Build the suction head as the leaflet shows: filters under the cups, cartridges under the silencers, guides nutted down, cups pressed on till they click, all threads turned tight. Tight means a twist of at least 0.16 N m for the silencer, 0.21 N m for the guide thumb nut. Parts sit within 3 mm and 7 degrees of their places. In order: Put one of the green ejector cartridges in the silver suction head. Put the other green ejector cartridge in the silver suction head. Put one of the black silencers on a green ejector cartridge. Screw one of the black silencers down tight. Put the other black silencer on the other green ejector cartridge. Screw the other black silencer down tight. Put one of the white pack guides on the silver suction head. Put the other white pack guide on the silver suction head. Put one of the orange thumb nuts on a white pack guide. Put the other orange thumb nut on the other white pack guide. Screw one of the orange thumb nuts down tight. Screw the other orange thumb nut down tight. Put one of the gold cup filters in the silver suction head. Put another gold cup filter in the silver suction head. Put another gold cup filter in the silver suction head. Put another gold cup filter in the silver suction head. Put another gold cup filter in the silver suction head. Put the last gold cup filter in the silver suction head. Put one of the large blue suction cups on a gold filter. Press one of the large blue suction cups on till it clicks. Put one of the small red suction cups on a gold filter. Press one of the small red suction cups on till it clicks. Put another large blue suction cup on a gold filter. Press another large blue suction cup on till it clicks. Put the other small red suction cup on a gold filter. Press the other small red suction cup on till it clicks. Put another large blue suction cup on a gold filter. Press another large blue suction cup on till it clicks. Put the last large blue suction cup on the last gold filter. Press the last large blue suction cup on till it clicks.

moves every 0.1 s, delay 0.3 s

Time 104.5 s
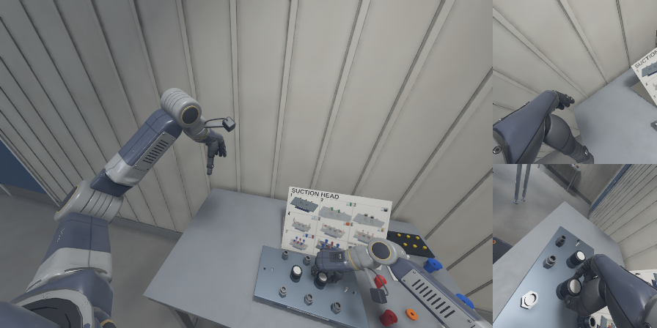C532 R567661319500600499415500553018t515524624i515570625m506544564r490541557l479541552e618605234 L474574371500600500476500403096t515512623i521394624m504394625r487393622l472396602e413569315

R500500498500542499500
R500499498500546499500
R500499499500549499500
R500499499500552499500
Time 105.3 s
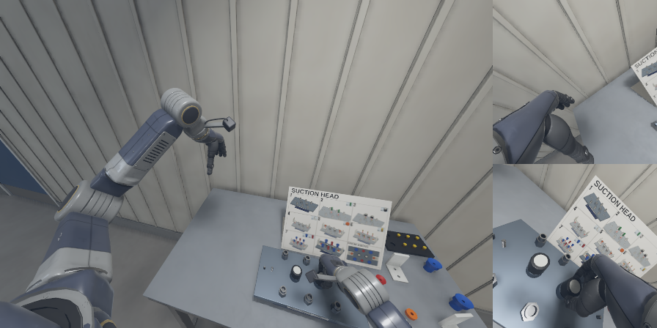C532 R567661319498600500536500593019t516524624i515570625m506544564r490542556l478541551e589632227 L474574371500600500476500403096t515512623i521394624m504394625r487393622l472396602e413569316

R500499499500539499500
R500498498500522499500
R500498498
hold
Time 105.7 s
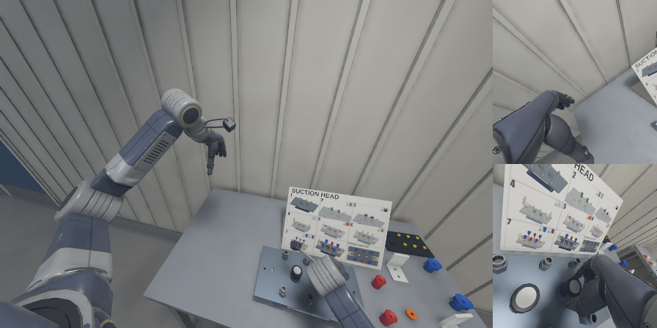C532 R567661319499600500587501549019t515524624i515570625m506544564r490542556l478541551e580634241 L474574371500600500476500403096t515512623i521394624m504394625r487393622l472396602e413569315

R500499498500500500500
hold
Rt501519495m500501499r500501500l500501500
R500499499500499500500t501513497i502487497
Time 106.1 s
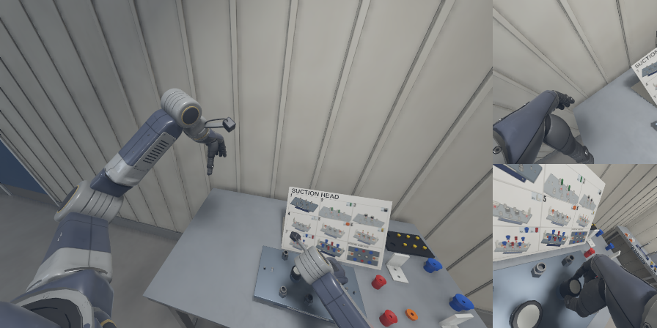C532 R567661319500600500593500538019t516524624i515570625m506544564r490542556l478541551e580634243 L474574371500600500476500403096t515512623i521394624m504394625r487393622l472396602e413569315

R500499499500495500500t500503500i500497500m500499500r500500499l500499500e505499498
R500500499500488500500t500499500i500501500m500499501r500499500l500499500e505500490
R501501498500475501500t500498500i500502500
R501500498500463501500t500497500i501503500
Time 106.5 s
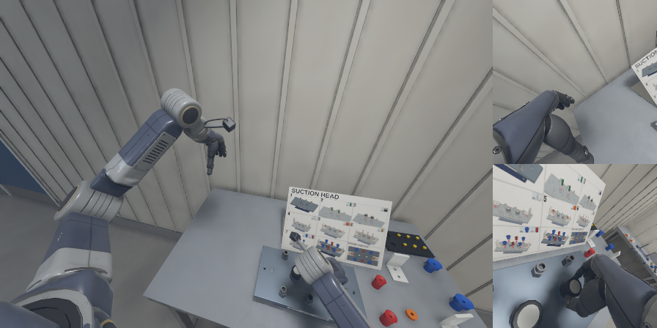C532 R567661319500600500592500539019t516524624i515570625m506545563r490542556l478542551e580634243 L474574371500600500476500403096t515512623i521394624m504394625r487393622l472396602e413569315

R500499499501459500500t499497500i500503500
R500499499501458500500t500497500i500503500
R500500499500456500500t500498500m500499504r500499502l501500502
R501500499500452500500t500499500i500501500m500500506r500499506l501499503
